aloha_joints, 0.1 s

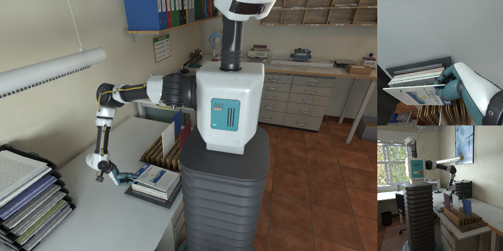R joints -60 74 89 107 -58 34, -19 -460 85, -52 79 -31, 11 -30 -95, 1, tips 12 35 125, 23 51 124, 5 52 125, -13 56 123, -27 55 108. Torso joints 439. Base. Camera 648 63 864, -82 -26 -51, -29 96 -4
[-1.052, 1.299, 1.553, 1.868, -1.006, 0.593, 0.01, 0.012, 0.035, 0.125, 0.023, 0.051, 0.124, 0.005, 0.052, 0.125, -0.013, 0.056, 0.123, -0.027, 0.055, 0.108, 0.439, 0.000, 0.000, 0.000]

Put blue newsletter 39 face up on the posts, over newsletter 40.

[-1.000, 1.262, 1.488, 1.846, -1.064, 0.553, 0.12, 0.013, 0.031, 0.124, 0.024, 0.059, 0.124, 0.005, 0.061, 0.125, -0.013, 0.063, 0.122, -0.028, 0.062, 0.109, 0.439, 0.000, 0.000, 0.000]
